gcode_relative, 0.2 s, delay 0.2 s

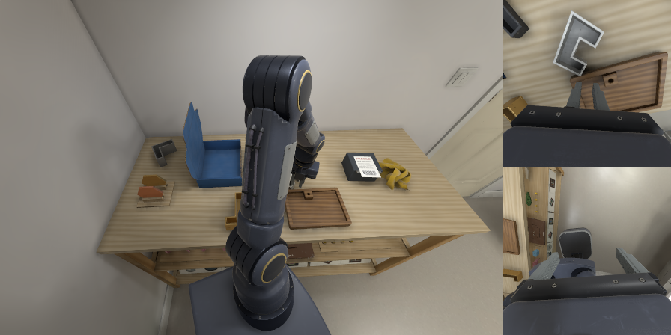R 398 -199 1263, 0 0 -100, 0 -100 0, 110. L 325 427 943, 0 1 -100, 78 -63 0, 21. Base. Head 69 50. Camera 0 73 1569, 23 60 -77, 93 -36 0

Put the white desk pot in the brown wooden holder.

T1 G91 G1 X0.1 Y0.3 Z0.0
T2 G91 G1 X5.8 Y37.4 Z-0.7 A0.0 B0.1 C-10.1 S56.6
